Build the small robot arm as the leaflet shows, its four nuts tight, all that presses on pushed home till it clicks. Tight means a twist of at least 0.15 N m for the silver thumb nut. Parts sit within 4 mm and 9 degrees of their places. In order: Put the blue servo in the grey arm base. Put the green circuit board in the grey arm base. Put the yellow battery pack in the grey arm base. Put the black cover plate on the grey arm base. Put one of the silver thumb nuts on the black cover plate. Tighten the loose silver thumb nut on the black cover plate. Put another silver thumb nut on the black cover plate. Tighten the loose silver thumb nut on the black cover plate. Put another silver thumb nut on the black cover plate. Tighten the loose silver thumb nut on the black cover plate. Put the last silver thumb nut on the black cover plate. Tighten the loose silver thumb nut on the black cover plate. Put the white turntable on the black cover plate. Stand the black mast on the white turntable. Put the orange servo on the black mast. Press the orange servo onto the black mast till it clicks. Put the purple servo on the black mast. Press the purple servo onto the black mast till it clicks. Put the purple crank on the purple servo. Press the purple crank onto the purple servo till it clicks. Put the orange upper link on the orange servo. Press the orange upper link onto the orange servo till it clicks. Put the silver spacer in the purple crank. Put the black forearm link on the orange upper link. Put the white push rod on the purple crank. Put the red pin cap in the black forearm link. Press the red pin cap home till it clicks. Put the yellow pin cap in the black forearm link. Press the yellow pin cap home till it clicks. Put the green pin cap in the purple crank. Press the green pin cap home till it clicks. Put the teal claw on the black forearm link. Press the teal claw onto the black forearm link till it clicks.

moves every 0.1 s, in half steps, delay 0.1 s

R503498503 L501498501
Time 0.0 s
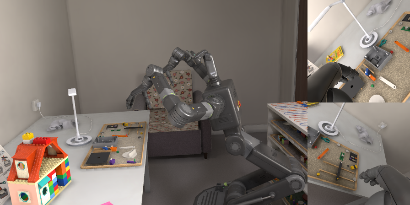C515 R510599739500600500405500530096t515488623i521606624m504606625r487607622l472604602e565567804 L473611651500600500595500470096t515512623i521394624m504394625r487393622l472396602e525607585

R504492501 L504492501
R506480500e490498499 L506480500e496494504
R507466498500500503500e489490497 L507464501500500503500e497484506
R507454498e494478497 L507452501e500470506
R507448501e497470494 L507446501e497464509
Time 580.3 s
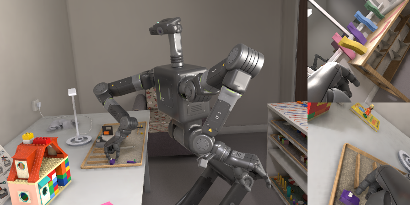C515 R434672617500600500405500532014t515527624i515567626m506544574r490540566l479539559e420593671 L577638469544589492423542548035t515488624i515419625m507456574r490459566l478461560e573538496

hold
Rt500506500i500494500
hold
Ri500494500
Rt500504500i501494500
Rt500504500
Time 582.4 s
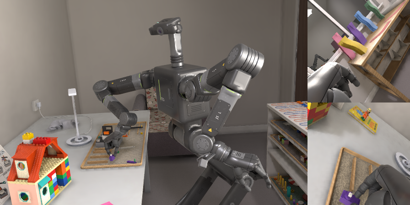C515 R434666617500600500405500532003t515534624i516558625m507544564r490541557l478541552e420590671 L577638469544589492423542548035t515488624i515419625m507456574r490459566l478461560e573538496

R497488503496502496500
R497476506490504490500r500502499
R495468511483506483500
R493466519475508477500
R492464528472512474500
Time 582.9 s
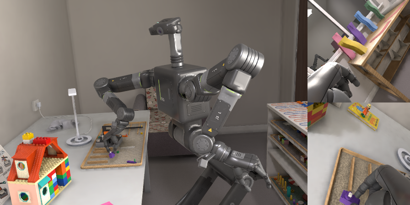C515 R434661618508599491407511534003t515534624i516558625m507545563r490543556l478542551e420587678 L577638469544589492423542548035t515488624i515419625m507456574r490459566l478461560e573538496

R492466534472512474500
R492468540472512474500
R494470544472514474500
R493470551472516474500
R491470555471516475500
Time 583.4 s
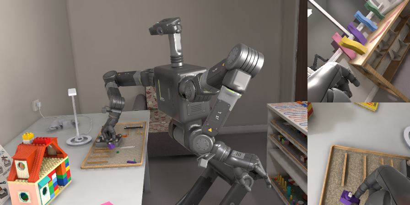C515 R433653627528590465417541538003t515534624i516558625m507545563r490543556l478542551e429581707 L577638469544589492423542548035t515488624i515419625m507456574r490459566l478461560e573538496

R492470561471516475500
R493470565473518477500
R493472568473518477500
R493474571473518477500
R495476575473520479500
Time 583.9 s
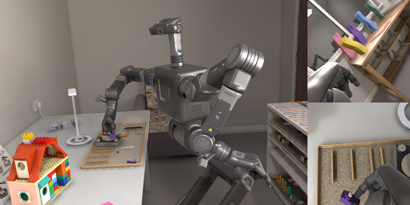C515 R432645640537573442432563537003t515534624i516558625m507545563r490543556l478542551e452577733 L577638469544589492423542548035t515488624i515419625m507456574r490459566l478461560e573538496

R495476578473522479500
R495478581473522479500
R493480582473522479500
R493484582473522479500e593504525
R494486585474522478500
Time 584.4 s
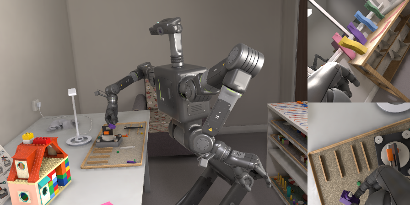C515 R431638662533547418454584529003t515534624i516558625m507545563r490543556l478542551e480575746 L577637469544589492423542548035t515488624i515419625m507456574r490459566l478461560e573538496

R495490586474522481500
R495496586474524481500
R495504586476526482500
R492510586477526481500e540512502
R491520582477526481500e527516501
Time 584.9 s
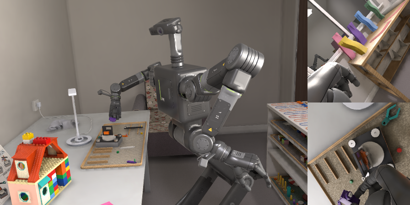C515 R430636683519522404473595516003t515534624i516558625m507545563r490543556l478542551e498576748 L577637469544589492423542548035t515488624i515419625m507456574r490459566l478461560e573538496

R488530577480528481500e511516500
R486544567483530481500e503514500
R484554554487530479500
R484560523492530479500
R483556495497530480500
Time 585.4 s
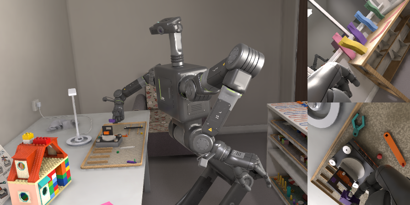C515 R426645701496504400493600504003t515534624i516558625m507545563r490543556l478542551e500580748 L577637469544589491423542548035t515488624i515419625m507456574r490459566l478461560e573538496

R487534471500522486500
R492514462
R495504473501504496500
R498500490501502499500
hold
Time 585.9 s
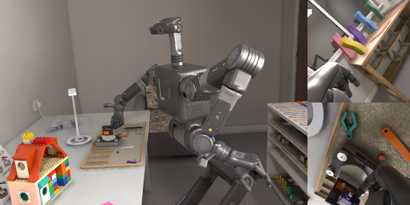C515 R423652695484504401502600504003t515534624i516558625m507545563r490543556l478542551e495580748 L577637469544589492423542548035t515488624i515419625m507456574r490459566l478461560e573538496

hold
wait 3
R497500497
Rt505527489
hold
hold
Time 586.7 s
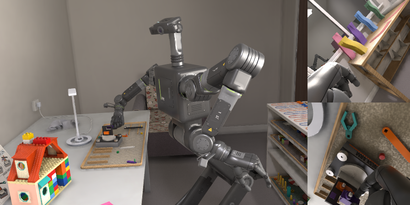C515 R423652695484504401502600504003t516534624i516558625m507545563r490543556l478542551e496580748 L577637469544589491423542548035t515488624i515419625m507456574r490459566l478461560e573538496

R500500494499500501500
R498500490
R497500489499500504500
R497498489t501526489
R498498493499500501500
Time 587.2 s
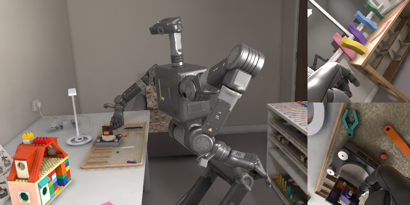C515 R423652693484503401501600503003t518534624i516559625m507545563r490543556l478542551e495580748 L577637469544589492423542548035t515488624i515419625m507456574r490459566l478461560e573538496

hold
hold
R500500500502498513500
R501500499503496523500
R501500499503496517500
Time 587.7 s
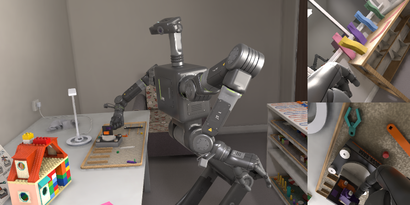C515 R423652693484503401499600503003t518534624i516559625m507545563r490543556l478542551e496581748 L577637469544589492423542548035t515488624i515419625m507456574r490459566l478461560e573538496

hold
Rt500526489
hold
R499500499
hold
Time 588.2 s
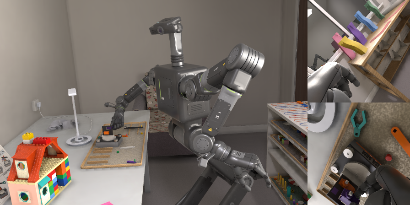C515 R424652692486503401489599504003t517534624i516559625m507545563r490543556l478542551e498582748 L577637469544589491423543548035t515488624i515419625m507456574r490459566l478461560e573538496

hold
R497498497499502499500
R497498494
R497500494
R497500494
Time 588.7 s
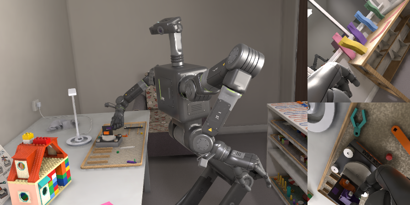C515 R423652692485502401490599504003t516534624i516559625m507545563r490543556l478542551e498582748 L577637469544589492423542548035t515488624i515419625m507456574r490459566l478461560e573538496

R497500494
hold
R500500494
hold
R498498496
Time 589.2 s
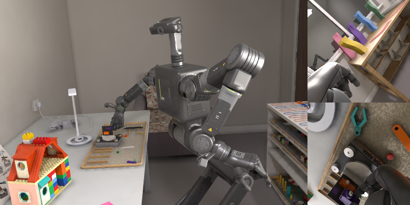C515 R423652691485502401490599504003t516534624i516559625m507545563r490543556l478542551e498582748 L577637469544589491423543548035t515488624i515419625m507456574r490459566l478461560e573538496

hold
hold
hold
hold
R498500496501498499500
R496498493
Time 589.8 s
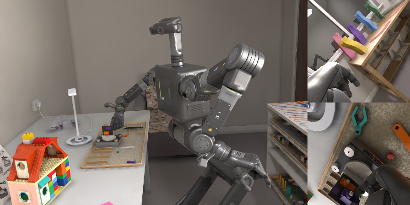C515 R423652691485502401490599504003t516534624i516559625m507545563r490543556l478542551e498582748 L577637469544589492423542548035t515488624i515419625m507456574r490459566l478461560e573538496

R494498492501496499500
R494498492
R497498492503498500500
R497498492503498500500
hold
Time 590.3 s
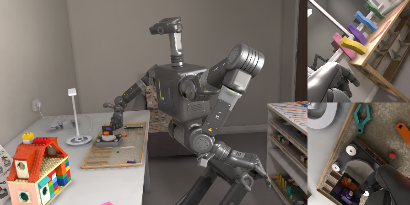C515 R423652689487504401491599505003t516534624i516559625m507545563r490543556l478542551e496581748 L577637469544589491423543548035t515488624i515419625m507456574r490459566l478461560e573538496

hold
hold
Rt500514496i503485495
Rt500501500i500499500
Rt500499500i500501500
Rt500499500i499501500
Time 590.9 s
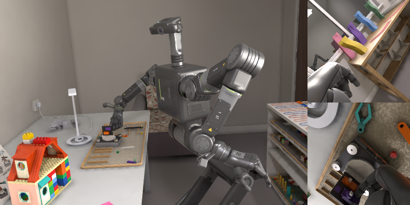C515 R423652689488504401491599506004t516533624i516560626m507545563r490543556l478542551e495581748 L577637469544589491423542548035t515488624i515419625m507456574r490459566l478461560e573538496

Rt500498499i500502499
Rt500498499i500502499
Rt500496500i500505500m500498503r500498504l501498502
Rt499497500i499505500m500499504l500499502
Ri499506500m500499507r500498507l500498505
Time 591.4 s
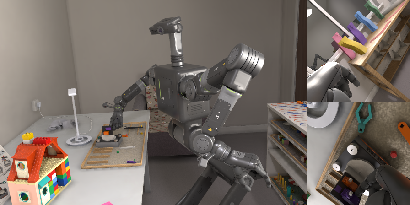C515 R423652689488504401491599506008t516530624i516562625m507545563r490542556l478541552e495581748 L577637469544589492423542548035t515488624i515419625m507456574r490459566l478461560e573538496

Rt499499500l500500504
Ri499506501m500500503r500500504l500499502
Rm499500502r500500502l500500502
Rm499500502r500500502
R499500501i499506502m500500502r500500502
R502500518m500500502l501500502e511506500
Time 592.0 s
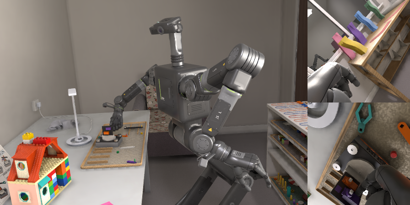C515 R423652689488504401491599505011t515528624i515564624m506543571r490540565l478540557e495581748 L577637469544589492423542548035t515488624i515419625m507456574r490459566l478461560e573538496

R504500537501500499500m500500502e518506501
R504496545504504496500i499500500m500500502
R504494542511510494500t500497500i500501499l500499501
R505494530518516490500t500491500i501506499
R505492518524520484500t500490501i501507500
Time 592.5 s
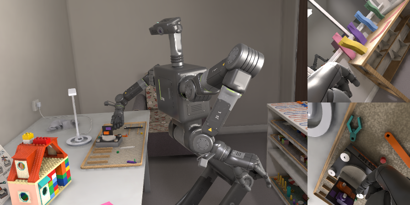C515 R424651697485508402494599509014t515527624i514569626m506543574r490541566l479539559e499580748 L577637469544589491423543548035t515488624i515419625m507456574r490459566l478461560e573538496

R505490513526524481500
R502490510525526480500t500497500
R503492506522526480500
R503492503522526480500
R504492501521526478500
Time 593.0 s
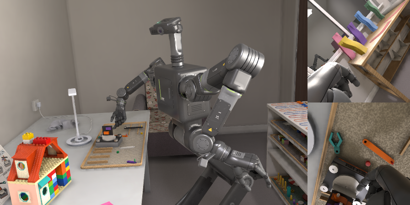C515 R425650701469532411513595529027t515518624i515576626m506543574r490541566l478539560e502569748 L577637469544589491423543548035t515488624i515419625m507456574r490459566l478461560e573538496

R503490500518528476500e490470496
R504492498516528474500
R504492496516528474500
R504492496514528474500
R504492493512528473500
